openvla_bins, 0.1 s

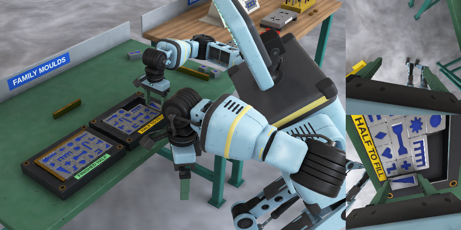R -69 -41 1693, 0 82 57, -78 -36 51, 72. L 21 154 1038, 0 82 57, -12 -57 81, 110. Base. Camera 997, 0 -82 -57

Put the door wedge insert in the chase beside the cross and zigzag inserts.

128 130 127 128 128 128 143 128 128 128 128 128 128 255 128 128 128
